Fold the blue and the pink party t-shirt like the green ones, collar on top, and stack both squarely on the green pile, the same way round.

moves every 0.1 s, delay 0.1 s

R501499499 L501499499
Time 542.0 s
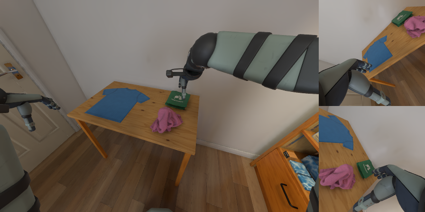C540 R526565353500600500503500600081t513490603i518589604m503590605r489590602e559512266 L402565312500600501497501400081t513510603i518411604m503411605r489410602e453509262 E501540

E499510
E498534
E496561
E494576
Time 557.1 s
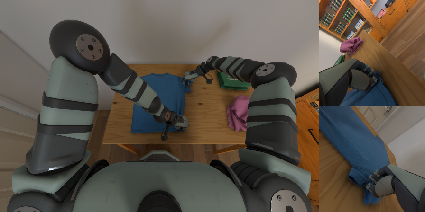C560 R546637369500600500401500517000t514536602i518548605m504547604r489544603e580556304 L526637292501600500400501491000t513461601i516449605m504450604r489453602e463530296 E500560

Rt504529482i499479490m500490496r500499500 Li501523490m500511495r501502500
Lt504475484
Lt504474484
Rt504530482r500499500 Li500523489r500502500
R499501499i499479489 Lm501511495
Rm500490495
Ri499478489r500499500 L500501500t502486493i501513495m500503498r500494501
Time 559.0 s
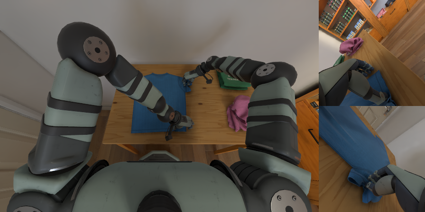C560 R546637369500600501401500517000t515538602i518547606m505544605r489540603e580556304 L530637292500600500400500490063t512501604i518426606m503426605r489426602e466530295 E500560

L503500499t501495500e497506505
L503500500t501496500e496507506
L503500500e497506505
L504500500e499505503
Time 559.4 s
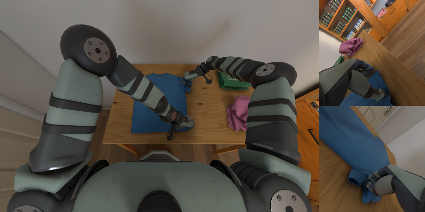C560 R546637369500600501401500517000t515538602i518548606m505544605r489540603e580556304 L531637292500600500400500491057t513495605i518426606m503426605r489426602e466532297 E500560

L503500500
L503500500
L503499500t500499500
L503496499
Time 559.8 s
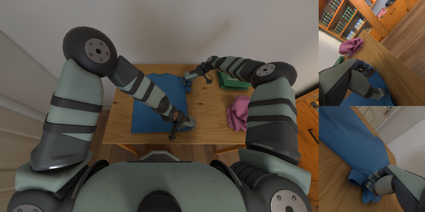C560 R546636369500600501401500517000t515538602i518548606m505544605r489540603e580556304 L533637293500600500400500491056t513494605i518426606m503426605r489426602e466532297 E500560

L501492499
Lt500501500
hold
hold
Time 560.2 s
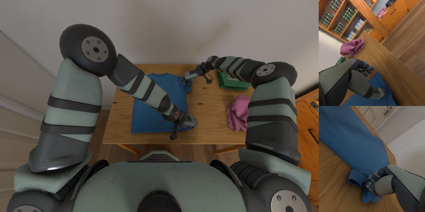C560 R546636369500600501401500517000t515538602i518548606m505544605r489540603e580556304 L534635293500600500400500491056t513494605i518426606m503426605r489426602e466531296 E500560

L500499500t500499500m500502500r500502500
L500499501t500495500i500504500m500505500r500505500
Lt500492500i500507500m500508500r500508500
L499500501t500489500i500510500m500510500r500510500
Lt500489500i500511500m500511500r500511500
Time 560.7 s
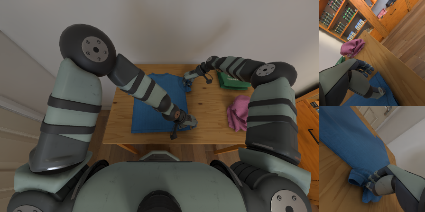C560 R546636369500600501401500517000t515538602i518548606m505544605r489540603e580556304 L534635293500600500400500491049t513491605i518429606m503430605r489430602e466531296 E500560

Lt500490500i500511500m500511500
L500500500t500497499i500503499m500501500
L500500501t501484496i500510498m500505499r500504500
Lt500499500i500503500m500502500
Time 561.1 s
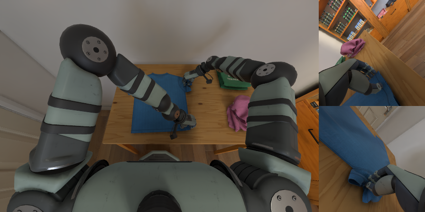C560 R546636369500600501401500517000t515538602i518548606m505544605r489540603e580556304 L534635293500600500400500491026t513480605i518441606m504442605r489441602e466531296 E500560

L499499501t500497500i500503500m500502500
Lt501486495i500509497m500506498
L499500501t499500500i500501500m500501500
Lt499505502i500497501
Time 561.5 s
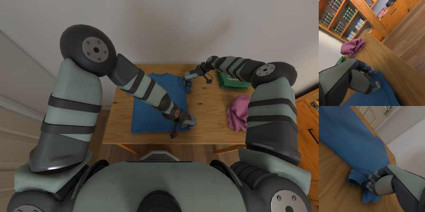C560 R546636369500600501401500517000t515538602i518548606m505544605r489540603e580556304 L534635294500600500400500491014t513472603i518447604m504444605r489444602e466531297 E500560

L500500500t499511503
L500501500
L499503500t500502500
L499505500
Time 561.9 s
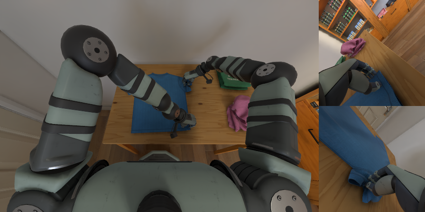C560 R546636369500600501401500517000t515538602i518548606m505544605r489540603e580556304 L534635294500600500400500491020t512477604i518444605m503444605r489444602e466532297 E500560

L499505499
hold
hold
hold
Li500501500r500501500
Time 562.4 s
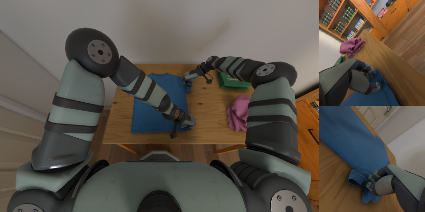C560 R546636369500600501401500517000t515538602i518548606m505544605r489540603e580556304 L534637294500600500400500491020t512477604i518444605m503444605r489444602e466533297 E500560

Lt500496500i500504500m500504500r500505500
Lt500495500i500505500
Li500505500m500505500r500506500
Lt500496500i500506500m500505500r500506500
Lt500496500i500506500m500505500r500506500
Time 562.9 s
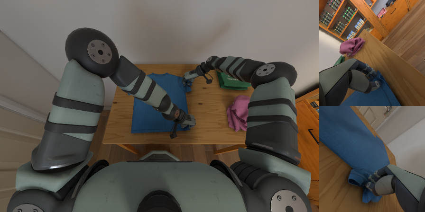C560 R546636369500600501401500517000t515538602i518548606m505544605r489540603e580556304 L534637294500600500400500491012t512473604i518449606m504449605r489450602e466533297 E500560

Lt500496500i500506500m500505500r500506500
Lt500495500i500506500m500505500r500506500
Lt500495500i500506499m500505500r500506500
Lt501494500i500507498m500505500r501506499
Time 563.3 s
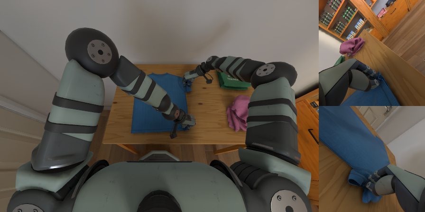C560 R546636369500600501401500517000t515538602i518548606m505544605r489540603e580556304 L534637294500600500400500491003t512470605i518455606m503455605r489457603e466533297 E500560

Lt501493499m500505500
Lt501497499m500506499
Lt501485495i499507497m500504497r500501500
Lt503471487i498515493m501508495
Lt506459477i497522488m501511493
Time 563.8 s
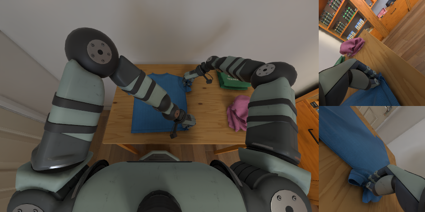C560 R546636369500600501401500517000t515538602i518548606m505544605r489540603e580556304 L535637294500600500400500491000t512470605i518458606m503458606r490462602e466533297 E500560

Lt506459475i497524487m501512493
hold
hold
hold
R498496498 L498498499
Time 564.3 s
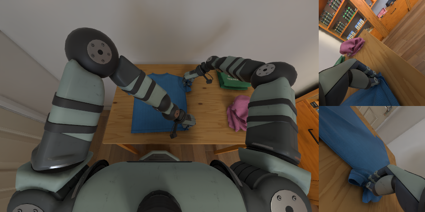C560 R546636369500600501401500517000t515538602i518548606m505544605r489540603e580556304 L534637295500600500400500491000t513468605i518457606m504457606r490462602e466533297 E500560

R496490498 L497494499
R494484499 L496490499
R493481498 L496488498
R494481498 L496489498
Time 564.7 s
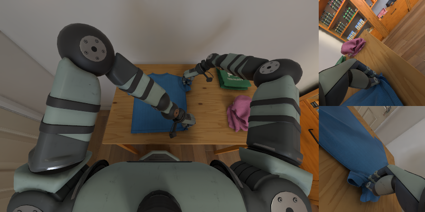C560 R544632369500600500401500517000t515538602i518548606m505544605r489540603e580553303 L533634294500600500400500491000t513467605i518457606m504458606r490462602e465531296 E500560

R495485498 L496491499
R497491499
L499498500
hold
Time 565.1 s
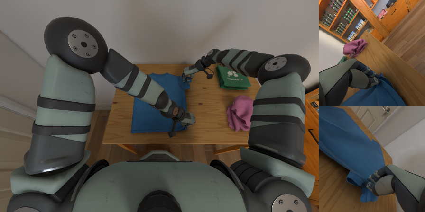C560 R543627369500600500401500517000t515538602i518548606m505544605r489540603e580549302 L532631294500600500400500491000t513467605i518457606m504458606r490462602e463528295 E500560

hold
hold
R494494498500500498500 L496497499500500498500
R488488498500499495500 L493494499500500497500
R484485499500499493500 L491493499500500496500
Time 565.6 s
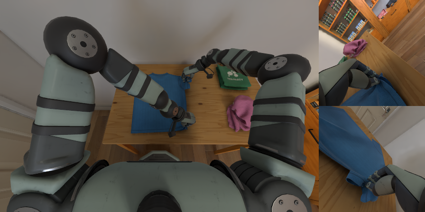C560 R542626369501600500401501517000t515538602i518548606m505544605r489540603e579548302 L532631294501600500400501491000t513467605i518457606m504458606r490462602e462528295 E500560

R482486499500499493500 L490493499500499495500
R482488498500499493500 L490494498500500494500
R481489498500499492500 L490495499500500494500
R479491498500499492500 L488496499500500494500
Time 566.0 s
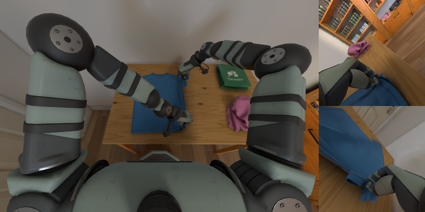C560 R536621369511599500402511515000t515538602i518548606m505544605r489540603e571542302 L529628294508600500401508490000t513467605i518457606m504458606r490462602e455528296 E500560

R477493498500499492500 L487496499500500494500
R476495499500499491500 L487498499500500494500
R476497499500499491500 L487499499501500494500
R475501498500499491500 L487501499501500493500
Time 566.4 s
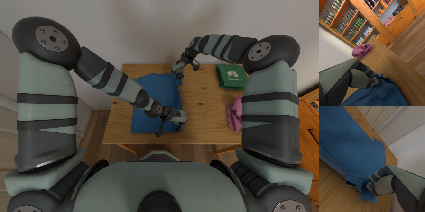C560 R527618368523597500404523514000t515538602i518548606m505544605r489540603e560538303 L524626294517598500402517490000t513467605i518457606m504458606r490462602e446530299 E500560

R475504498500499490500 L487503499500500493500
R475508499499499489500 L486505499500500493500
R475512499499498490500 L486506499500500493500
R476516499500498490500 L487507499500500494500
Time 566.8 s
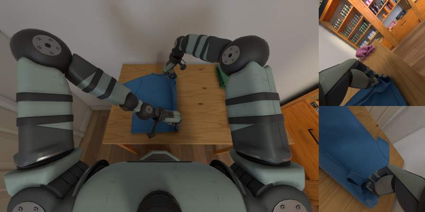C560 R517619368538593500408537512000t515538602i518548606m505544605r489540603e546540304 L519627294528596500404528490000t513467605i518456606m504458606r490462602e436536301 E500560

R478517498500499491500 L488509499500500494500
R479518498500499492500 L489510498500500495500
R480520498500499492500 L490510498500500495500
R481520498500499492500 L490510498501500495500
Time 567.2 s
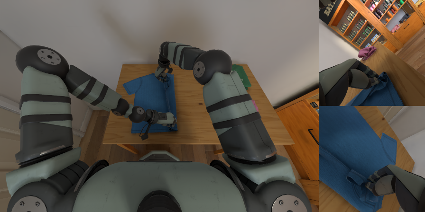C560 R507626368550587500414549510000t515538602i518548606m505544605r489540603e532549304 L515630294537593500407536490000t513467605i518456606m504458606r490462602e427546303 E500560

R484517498500499494500 L491509499501500496500
R490510498500499497500 L495505499
L499502499
L502500499500500500500
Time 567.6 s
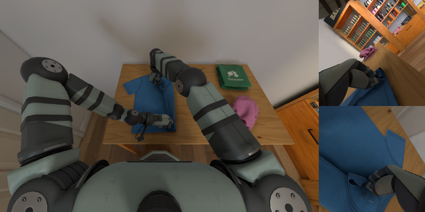C560 R501633368557582501418557508000t515538602i518548606m505544605r489540603e524561303 L512634294542591501410542490000t513467605i518456606m504458606r490462602e422552303 E500560

R503499498500500500500 L501500499
hold
hold
hold
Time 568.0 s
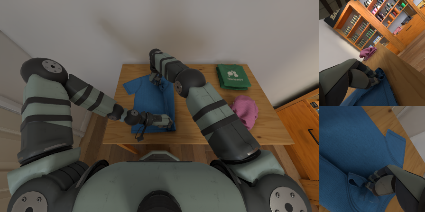C560 R501633368557582501418557508000t515538602i518548606m505544605r489540603e523562304 L511634294542591501410542490000t513467605i518456606m504458606r490462602e421553304 E500560

hold
R502499498 L503500499
R503499497 L504500498
hold
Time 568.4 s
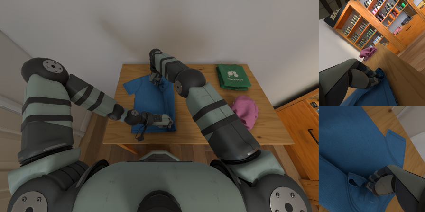C560 R501634368557582501418557508000t515538602i518548606m505544605r489540603e523561304 L512634294542591501410542490000t513467605i518456606m504458606r490462602e421553304 E500560

hold
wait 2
R501499498500500501500t503529482i498477488m499491495 L502499500500500501500t505463477i497524487m500511493r500499500
R501499498500500502500t501517491i499487494m499498498r500506500 L503499500500500502500t503475487i498514493m500504496r499494501
R501499498500500502500t498496500i500502498m499509500r499515501 L503499499500500502500t500497497i499498499m499493499r499485502
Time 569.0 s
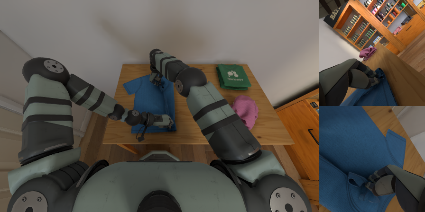C560 R501634368557582501418557508000t515538602i518548606m505544605r489540603e524560304 L512634294542591501410542490000t513467605i518456606m504458606r490462602e422552304 E500560

R501499498500500502500t497483502i499510499m499513500r499518501 L503499499500500502500t499510500i499488500m499488500r499485500
R500498498500500503500t497480502i500511499m499514501r501511499 L503499499500500502500t499513500i498486499m499487500r500490499
R500498498500500503500r501507499 L503499499500500503500t500514501i499488499r501493499
R501499498500500502500t500493501i500504501m499504501 L503499499500500503500t500506500i500496499m500496500
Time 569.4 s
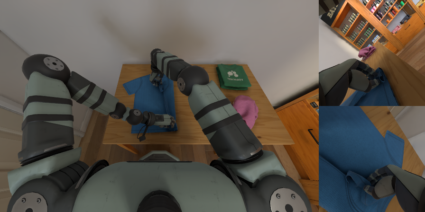C560 R501633368554584501416554508017t513526604i518555605m504555605r489556603e525559304 L513634294539592501408539490013t512472604i518447606m503447605r489447602e424550304 E500560

R501499499500500502500t500499500m500501500 L504499499500500502500t500501500
R500499499500500503500i500499500m500499500 L503499499500500502500i500502500m500501500
R500499498501500503500i500499500 L502499499500500503500t500494499i500500501r500503500
R497499498501501505500 L500499499500500505500t501489498i500502500m500502500
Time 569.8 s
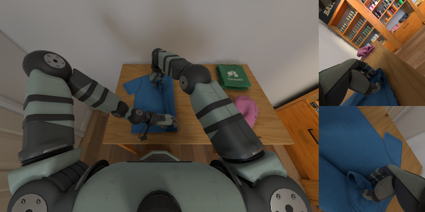C560 R500633368551586500414551508027t512520604i518559606m503559605r489559602e526558305 L514634294535593501407535490023t512478604i518443605m503443605r490443602e427548304 E500560

R494499498500501507500 L498500499500500507500t501485496i500505498m500503499
R492500498500501508500 L496500499500500508500i500506498r500502500
R491500498501502509500 L494500499500500509500t500496499i500503499r500502500
R490499499501502510500 L493500499500500510500t500503502i500499501r500502500
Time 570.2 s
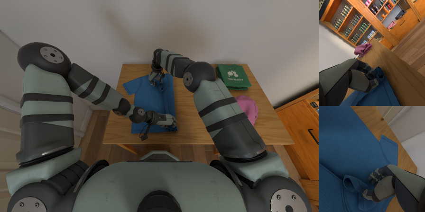C560 R497634368543590500410543509026t512520604i518559606m503558605r489559602e529557305 L513634294527596500404526490006t513465601i518448604m503446604r490447602e431542303 E500560

R489499498501502511500 L493500498500500510500t500505502i500497501m500499501
R488499498501502511500 L493499498500500510500t500505502r500502500
R487499499501503511500 L491499499500500509500m500500501
R484499498501503510500 L489499499500500507500t500503501
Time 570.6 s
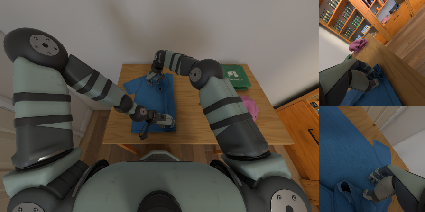C560 R492634368529596500405529513026t512520604i518559606m503558605r489559602e534556307 L508634293512599501401512490010t513468603i518446604m503446605r490449602e437533300 E500560

R483499498500503509500 L487499499500500505500i500499501
R483498497500503508500 L487499499500500504500t500502501
R485497498501503508500 L487499499500500504500t499507501m500498500r500494500
R490496497501503507500 L489497499500500503500
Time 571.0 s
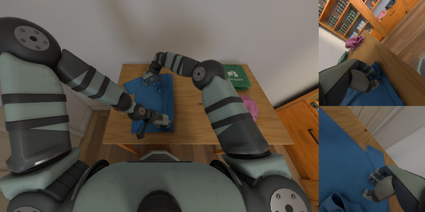C560 R484634368516599500403515517026t512520604i518559606m503558605r489559602e536557307 L503634294504600501401504490013t513471604i518444605m503446605r490450602e437529297 E500560

R494495496500503506500 L490495499500500502500t500505500
R495489496500503505500 L491491500
R496484496501502504500 L491486500
R497481495500502504500e510492500 L492482501
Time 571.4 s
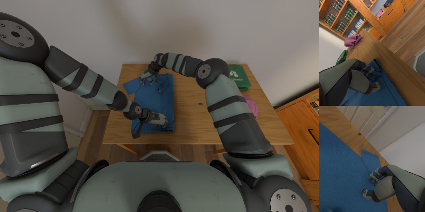C560 R480631367507600500403506522026t512520604i518559606m503558605r489559602e539555308 L498632294500600500401500490020t513477604i518444605m503444605r490444602e434525294 E500560

R498479494500502503500 L493480501
R500479494500502503500 L495480501
R500481495500501503500 L496482501
R500488497 L498489501
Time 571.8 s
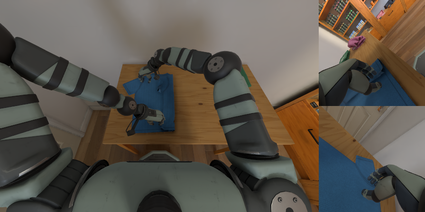C560 R479623365501600500403501525026t512520604i518559606m503558605r489559602e543550307 L495624294500600500401500490021t513477604i518444605m503444605r490444602e429519287 E500560

L500496500
R501499499
hold
R503499499i500499500r500499500 L498499500
